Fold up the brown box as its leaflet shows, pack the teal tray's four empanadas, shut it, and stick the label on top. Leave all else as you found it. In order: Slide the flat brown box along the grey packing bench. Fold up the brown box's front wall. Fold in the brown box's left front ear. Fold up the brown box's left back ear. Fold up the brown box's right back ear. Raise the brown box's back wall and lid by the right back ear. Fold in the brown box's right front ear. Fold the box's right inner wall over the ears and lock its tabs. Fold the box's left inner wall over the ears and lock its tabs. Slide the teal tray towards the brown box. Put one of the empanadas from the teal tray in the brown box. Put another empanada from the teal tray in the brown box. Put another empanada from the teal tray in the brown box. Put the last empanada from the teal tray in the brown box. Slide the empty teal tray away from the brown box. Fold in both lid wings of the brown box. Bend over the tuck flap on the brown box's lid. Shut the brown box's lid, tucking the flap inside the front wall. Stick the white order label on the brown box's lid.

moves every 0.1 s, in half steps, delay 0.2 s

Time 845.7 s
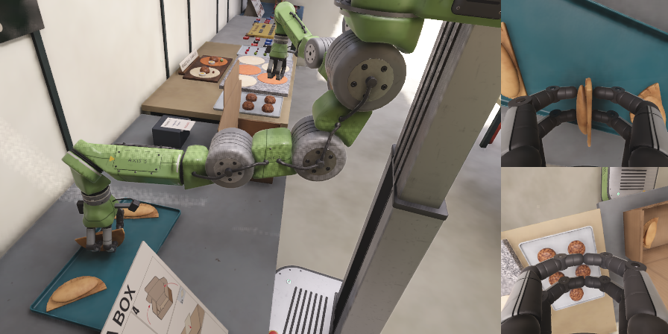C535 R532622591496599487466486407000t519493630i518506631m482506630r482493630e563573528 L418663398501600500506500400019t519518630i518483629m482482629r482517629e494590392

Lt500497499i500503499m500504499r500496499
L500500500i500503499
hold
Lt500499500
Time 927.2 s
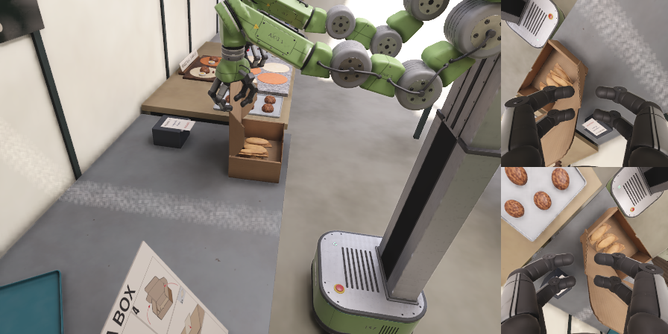C535 R504598556501600491568493427026t519479631i518521631m482521631r482479631e579552552 L492600474503599511415508449028t519522630i518478631m482479630r482521630e564558455

R504468501503464503500t500499500m500501500r500499500 L505508474507536506500t500502500i500498500m500498500r500502500
R502466499503464503500 L505508474507534506500i500498500m500498500r500502500
R502462494505462503500i500501500r500499500 L504506476506534508500t500502500i500498500m500498500r500502500
R499466487506462502500e493492494 L507506475506536508500m500498500r500502500e502504484
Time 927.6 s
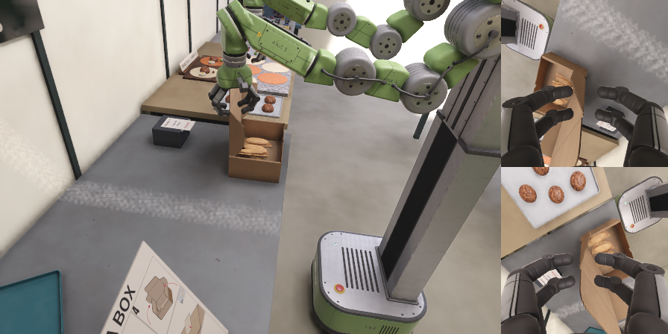C535 R504592556501600495585496447028t519478630i518522631m482522631r482478631e578550551 L493602468502599515404506473032t519524630i518476631m482476630r482523630e566561451

R495472478506464502500 L507506475506536508500t500502501i500498500m500498500r500502500e500500484
R481476454504472499500 L505506472507536506500m500498500r500502500e496504483
R469482430501478498500 L505508474507536506500t500502500i500498500m500498500r500502500e496508483
R459484413499484496500 L503506474507536506500
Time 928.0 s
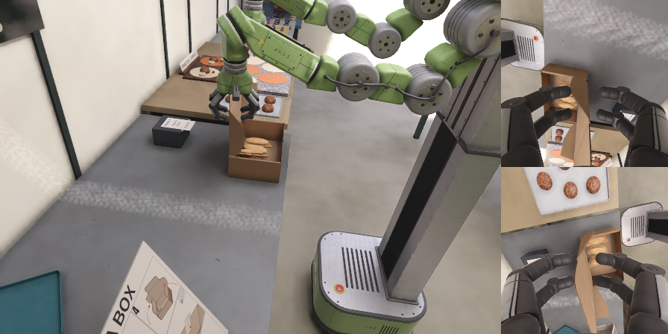C535 R503585554500600499596500471029t519478630i518523631m482522631r482477631e576547549 L493603463501598519400502498035t519526630i518474631m482474631r482526631e567563448

R456488408499490496500 L505506474507536506500t500502500i500498500m500498500r500502500
R463490418499494498500 L505506474506536508500
R473490437498494499500 L506506477506532508500
R488492466 L505502487503520505500
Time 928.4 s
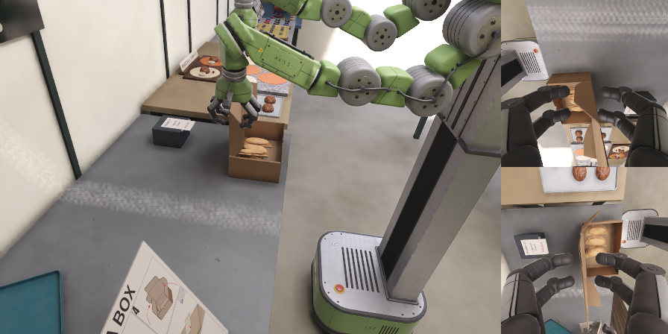C535 R495582538504600499599496483029t519478630i518523631m482522631r482477631e568541541 L493605458503597524403497524039t519528630i518472631m482472631r482528631e567565444

hold
hold
R505500505 L505498503500500500500
L503498503
